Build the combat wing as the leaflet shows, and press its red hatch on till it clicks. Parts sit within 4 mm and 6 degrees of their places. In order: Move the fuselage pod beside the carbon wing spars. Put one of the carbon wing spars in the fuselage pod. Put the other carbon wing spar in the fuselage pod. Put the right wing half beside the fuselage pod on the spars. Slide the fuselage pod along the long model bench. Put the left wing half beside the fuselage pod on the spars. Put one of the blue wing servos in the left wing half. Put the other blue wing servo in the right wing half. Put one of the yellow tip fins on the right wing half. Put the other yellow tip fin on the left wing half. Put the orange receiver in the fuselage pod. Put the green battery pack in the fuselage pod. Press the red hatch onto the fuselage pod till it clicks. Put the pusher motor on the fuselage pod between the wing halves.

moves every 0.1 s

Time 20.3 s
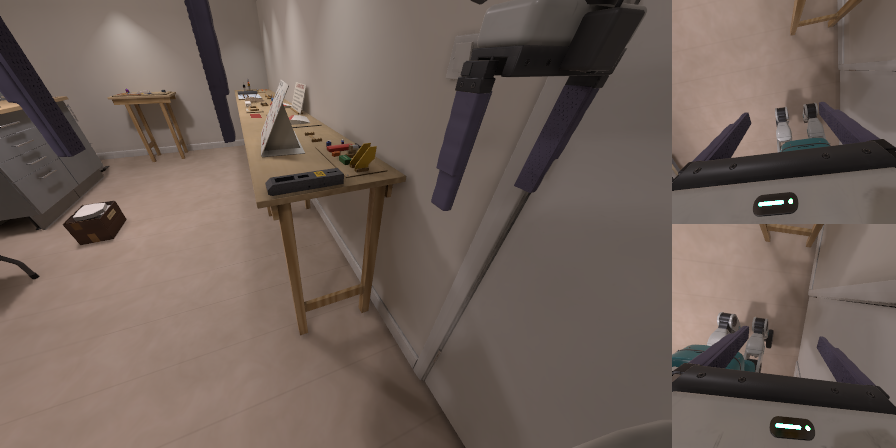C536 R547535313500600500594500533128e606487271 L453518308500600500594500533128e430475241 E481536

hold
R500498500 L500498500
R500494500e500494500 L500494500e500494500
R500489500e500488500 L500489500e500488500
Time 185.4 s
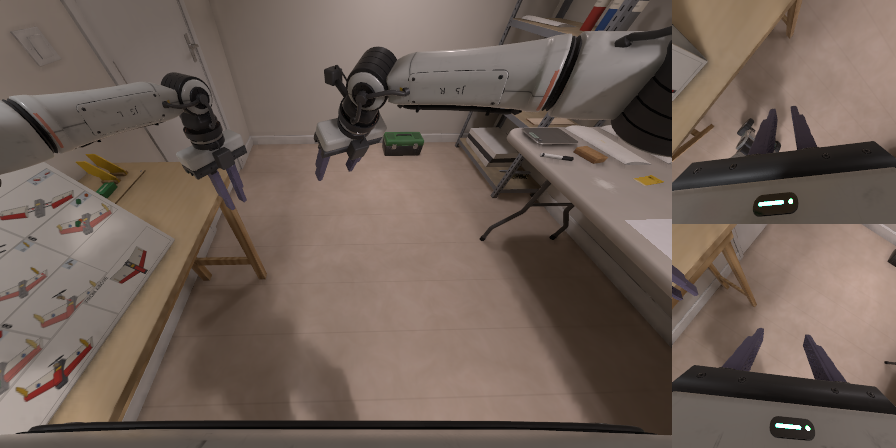C549 R498586369479588542589500545074e574516299 L432606359500600500558500582027e401530291 E500549

B528500495
B521500496
B513500497
B506500499
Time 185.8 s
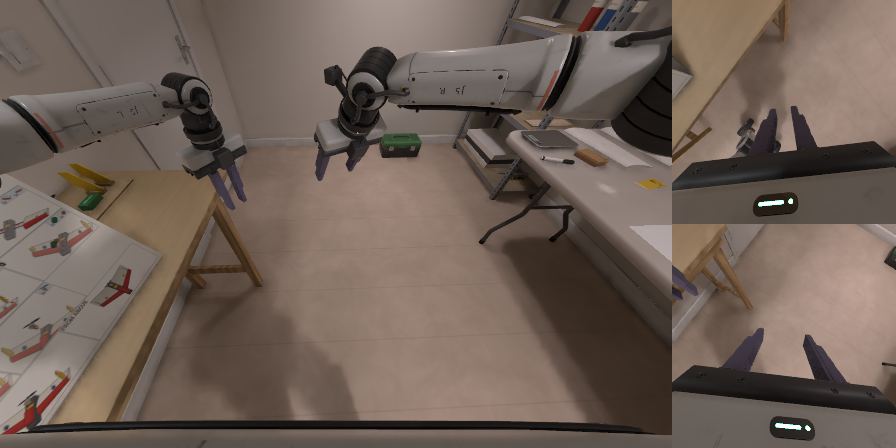C549 R498586369478588542589500545074e574516298 L432606359500600500558500582027e400530291 E500549

B505500503
B511500511
B521500522
R499502502 B532501532
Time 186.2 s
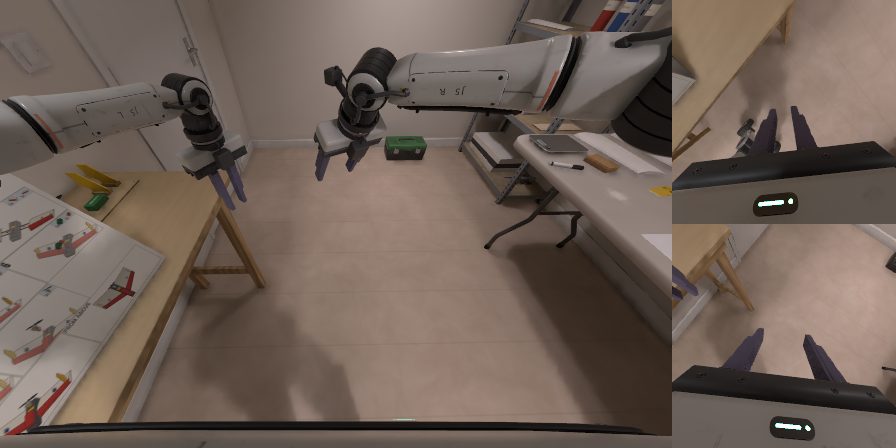C549 R498586369478588543589500545074e574516299 L432606360500600501558500581027e400531292 E500549

L498502501 B541502540
R498501501 B549502548
L499501500 B555502555
B560503560
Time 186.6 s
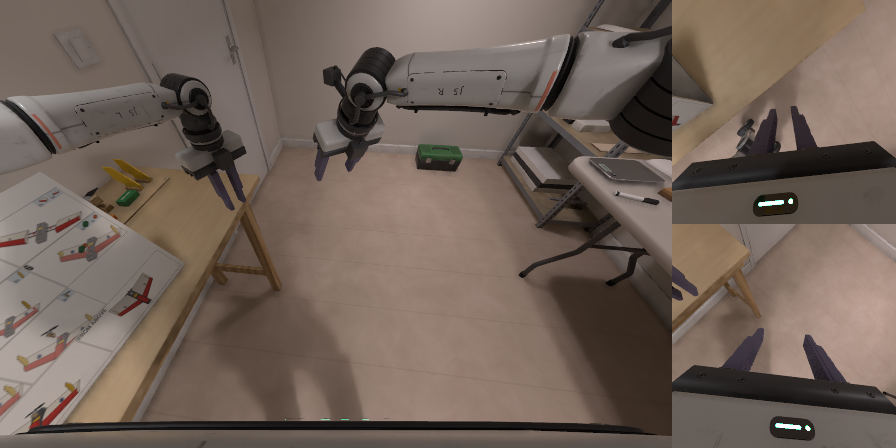C549 R497586369478588543589500545074e573516299 L432606359500600501558500582027e400531292 E500549

B564504564
R499500501 L499500500 B567504567
B567504568
B566504567
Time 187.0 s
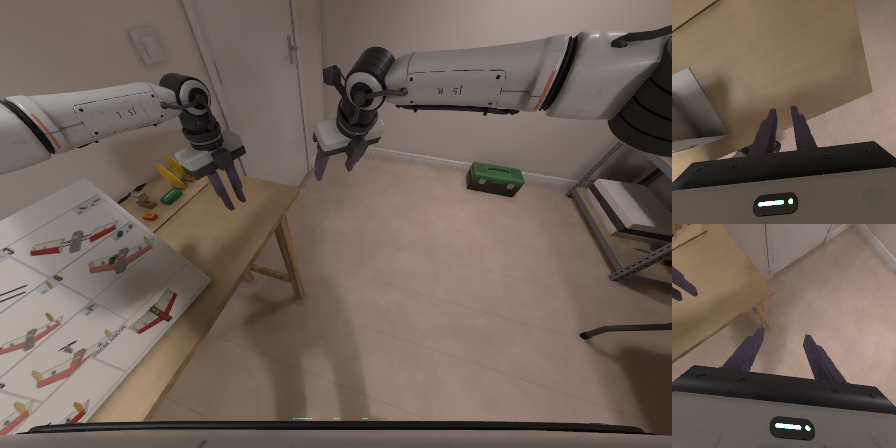C549 R497586369479588542589500545074e573516299 L432606359500600500558500582027e400530291 E500549

B564504564
B560504560
B555503555
R500499499 B548502548
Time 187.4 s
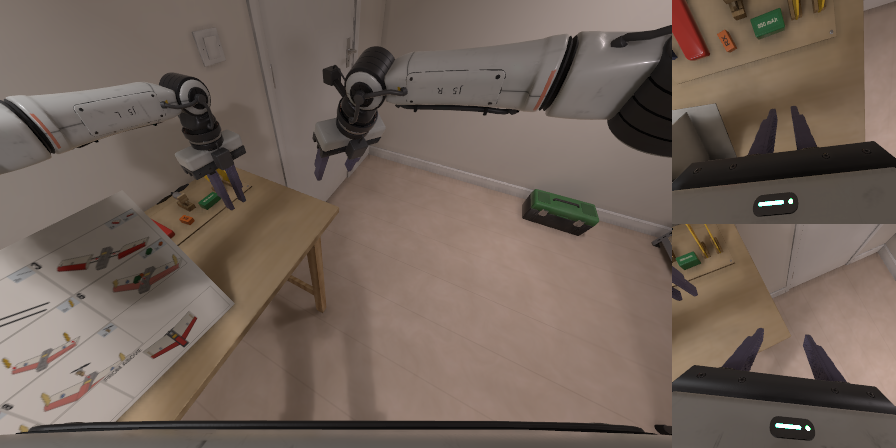C549 R497586369479588542589500545074e571516303 L432606359500600500558500582027e398530292 E500549

B540502541
R501499499 B531501532
B522501522
L501499500 B512500512
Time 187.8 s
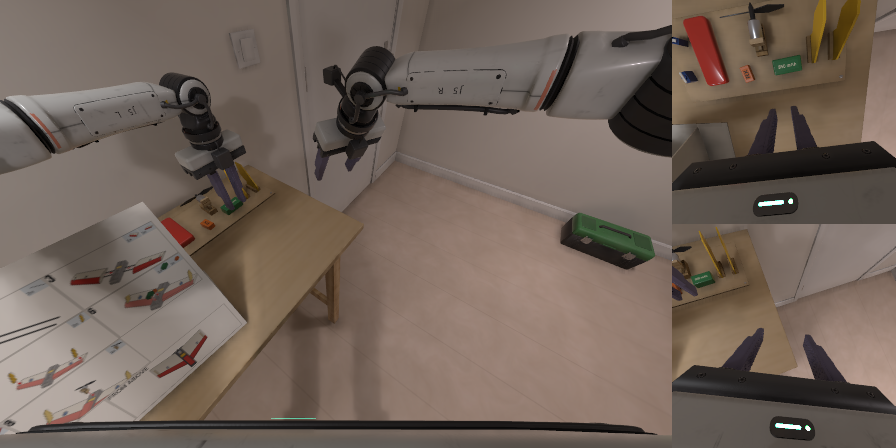C549 R497586369479588542589500545074e573516299 L432606359500600500558500582027e400530291 E500549

R502499499 L502499500
hold
hold
hold
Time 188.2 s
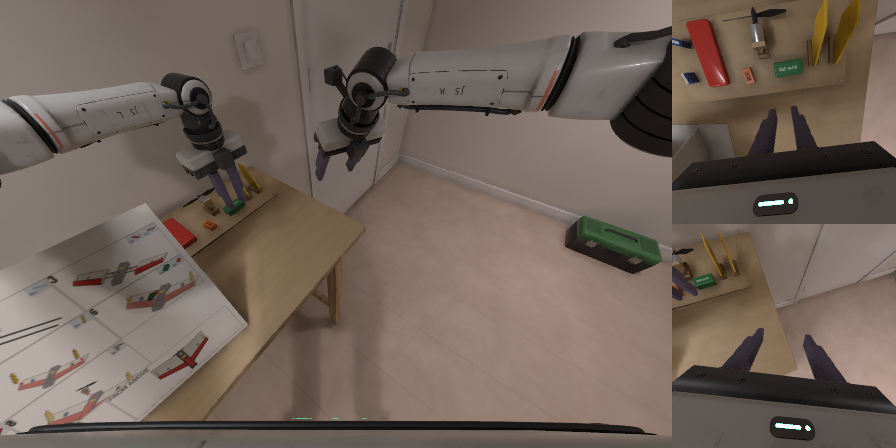C549 R498586369479588543589500545074e574516299 L432606360500600500558500582027e400531292 E500549

hold
L489501497500494500500
L476502493500487500500
L464504491500481500500
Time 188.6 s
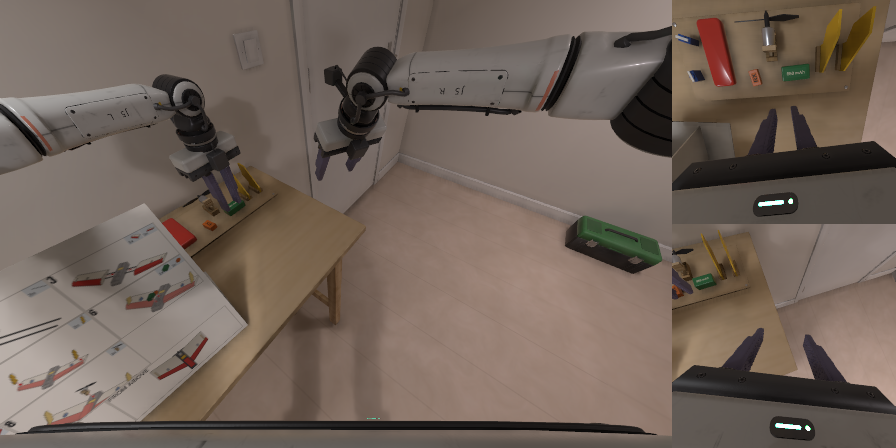C549 R498586369478588543589500545074e574516299 L427606358500600500550500587027e397531290 E500549

L458504490500477500500
L455504489500475500500
L455504488500475500500
L455505488500475500500
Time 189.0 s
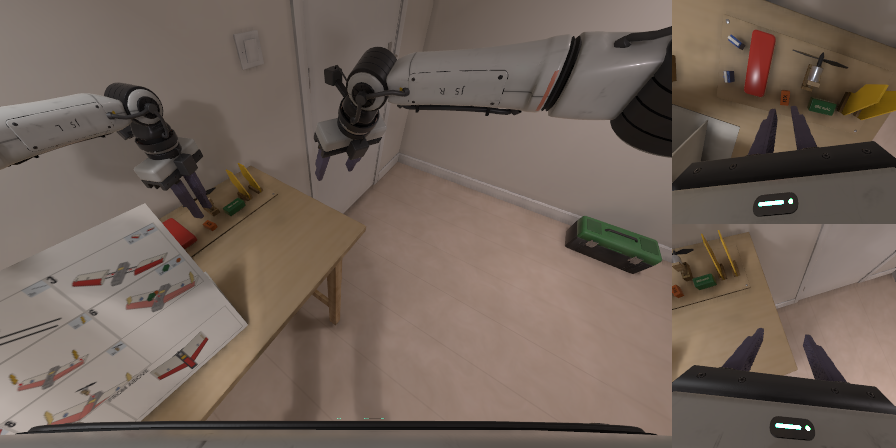C549 R498586369478588542589500545074e574516299 L408608353500600501515499599027e387532281 E500549

L455505488499475500500
L455505488499475500500
L455505489500475500500
L455505489500475500500
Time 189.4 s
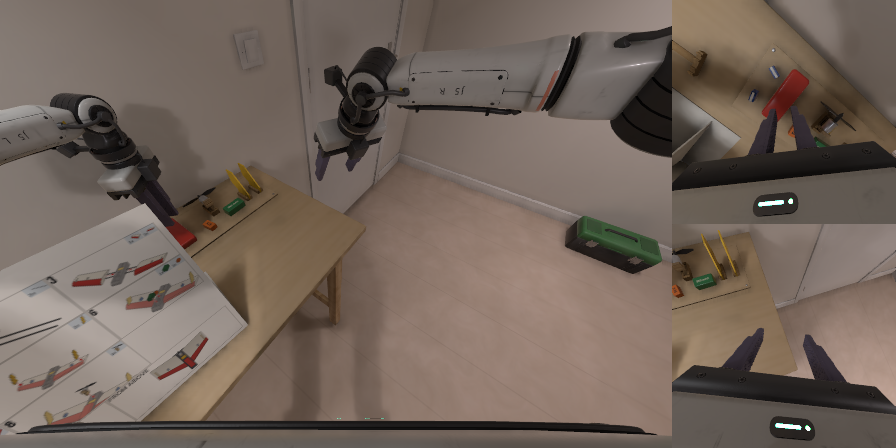C549 R498586369478588542589500545074e574516299 L391610349500600500482500598027e379533274 E500549

L456504489500476500500e490500487
L465503491500482500500e493498490
L477501495500488501500
L488501497500493501500
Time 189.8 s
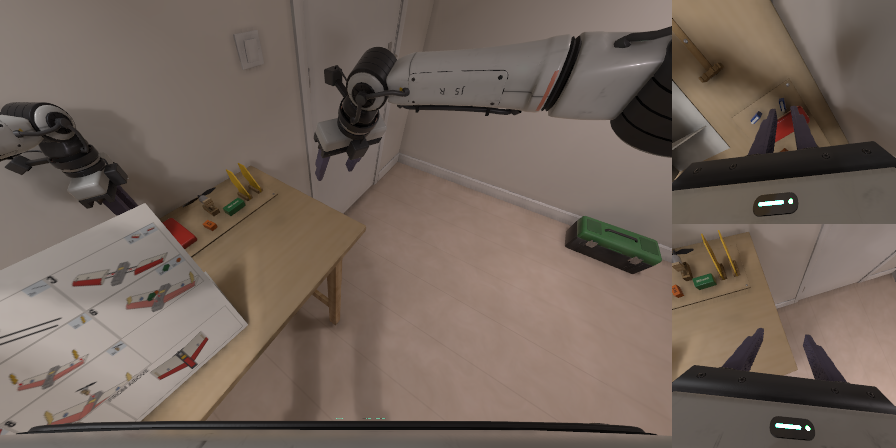C549 R498586369478588542589500545074e574516299 L374612344500600500452500588027e376533270 E500549

L495501499500497500500
L499501499500499500500
L500500500
hold
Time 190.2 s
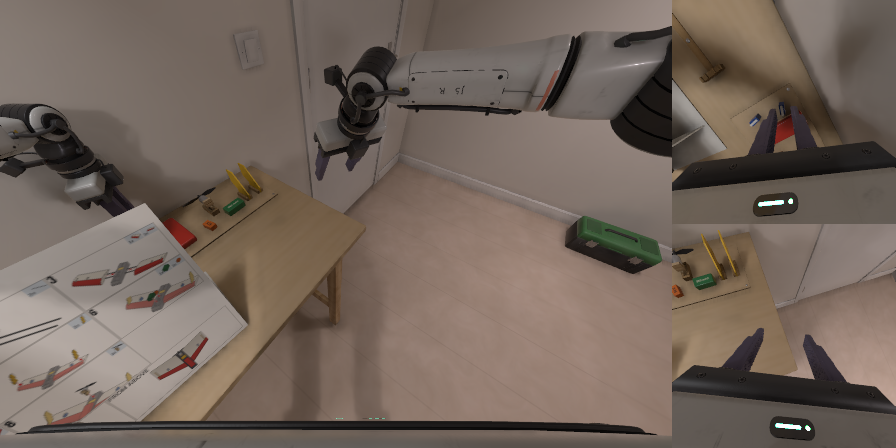C549 R498586369479588543589500545074e574516299 L372612344500600500448500585027e376533269 E500549

hold
hold
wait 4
L504509499500499500500
L506519498500498500500
